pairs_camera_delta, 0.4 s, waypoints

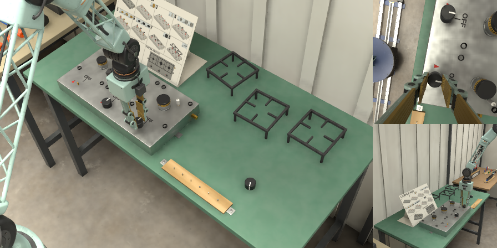R -177 -18 1744, 6 63 78, 63 -63 46, 36. Camera 1435, -6 -63 -78

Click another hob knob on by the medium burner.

position x=+0 y=+5 z=+6 grip=-10
